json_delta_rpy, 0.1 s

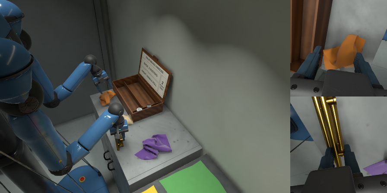R 377 -119 44, 0 0 -100, 97 -24 0, 24. L 444 249 122, 25 -14 -96, -97 1 -25, 70. Base. Camera 189 -724 880, 38 66 -65, 87 -50 0

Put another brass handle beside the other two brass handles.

{"right": {"position": {"x": -0.5, "y": 0.4, "z": -1.3}, "grip": 0.00}}
